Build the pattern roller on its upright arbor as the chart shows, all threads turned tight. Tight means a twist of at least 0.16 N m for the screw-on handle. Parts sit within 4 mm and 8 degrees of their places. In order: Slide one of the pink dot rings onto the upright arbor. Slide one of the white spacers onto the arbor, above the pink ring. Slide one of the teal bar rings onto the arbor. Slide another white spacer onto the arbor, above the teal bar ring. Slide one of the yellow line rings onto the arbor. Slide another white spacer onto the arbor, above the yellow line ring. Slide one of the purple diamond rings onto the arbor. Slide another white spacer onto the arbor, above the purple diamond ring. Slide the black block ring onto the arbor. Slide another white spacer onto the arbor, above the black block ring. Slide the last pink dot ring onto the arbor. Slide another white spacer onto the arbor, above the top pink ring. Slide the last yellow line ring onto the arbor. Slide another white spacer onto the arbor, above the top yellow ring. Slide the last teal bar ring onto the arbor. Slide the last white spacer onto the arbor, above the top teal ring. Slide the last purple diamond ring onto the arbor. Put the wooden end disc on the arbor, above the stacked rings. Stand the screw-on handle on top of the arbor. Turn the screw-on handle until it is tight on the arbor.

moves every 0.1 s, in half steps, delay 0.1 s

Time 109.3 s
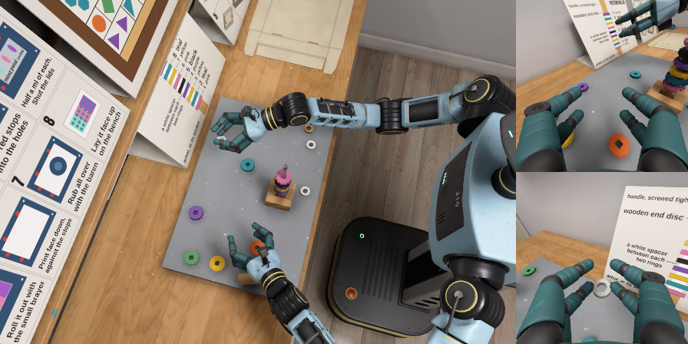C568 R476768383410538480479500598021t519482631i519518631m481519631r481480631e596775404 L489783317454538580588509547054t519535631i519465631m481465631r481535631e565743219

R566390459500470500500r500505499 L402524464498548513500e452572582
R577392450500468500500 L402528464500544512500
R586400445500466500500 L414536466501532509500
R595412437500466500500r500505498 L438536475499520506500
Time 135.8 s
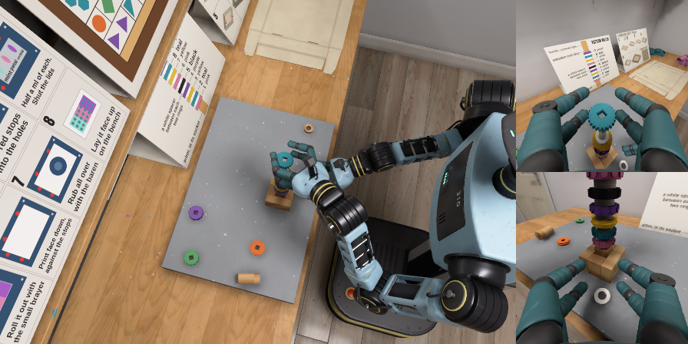C568 R535796359410537476474499597042t519471631i519529631m481529631r481471631e657787394 L516740356447537576582500557034t519525631i519475631m481473631r481527631e575783284

Lr500488497
Lm500511497
Lm500512497
Lr500488497
Lr500487497
L502500499m500513497
L502502499
hold
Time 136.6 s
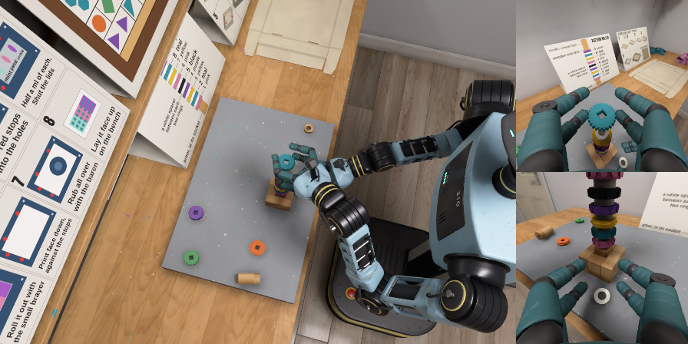C568 R535796359410537476474499597042t519471631i519529631m481529631r481471631e657787394 L517740356447537576582500557034t519525631i519475631m481473631r481527631e575784284

Lm500514497r500486496
hold
Lr500485496
Lm500515497
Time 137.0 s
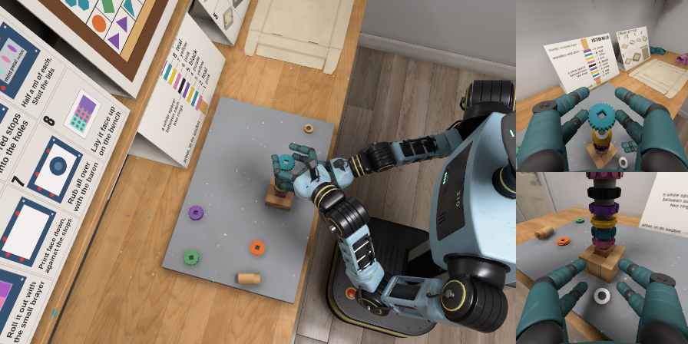C568 R535796359410537476474499597042t519471631i519529631m481529631r481471631e657787394 L517740356447537576582500557034t519525631i519475631m481473631r481526631e576784284

hold
R502502499t500503499i500497499m500496499r500504499 L501504502500498500500
R502506499t500510498i500485497m500485497r500515497 L502514503500494500500m500516496r500485496
R502510499t500504499i500495499m500495499r500506499 L502526503500492500500
R502512499t500511497i500484496m500484496r500517495 L504538502r500484496
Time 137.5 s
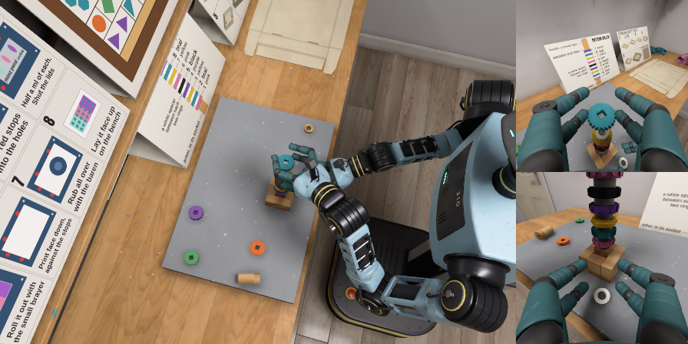C568 R535797359410537476474499597030t519476630i519523630m481522630r481478630e657787394 L516742356446537575581500558034t519525631i519475631m481473632r481526631e577784284

R502514499t500497501i500504502m500504502r500496501 L504546500m500517495
R502518499m500505502r500494502 L503554498
R502524499499502498500t500494502 L503556498
R502526499 L502554499m500518495r500483496
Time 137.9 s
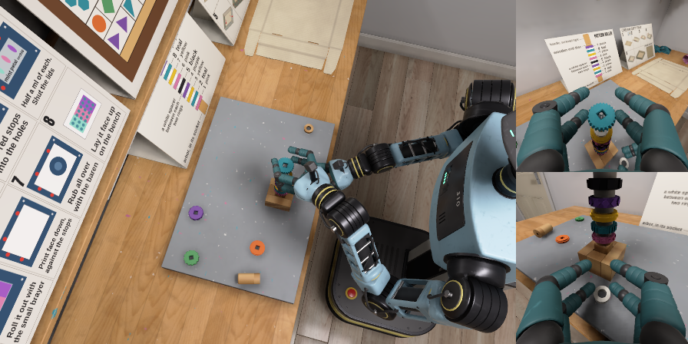C568 R535799359410537476474499597030t519476631i519522631m481522631r481478630e658787394 L517749356444537574580500560034t519525631i519475631m481473632r481526631e583787280

R502526499 L502542499
R502522499500500500500 L502526499
R502516499
Lm500518494r500482495
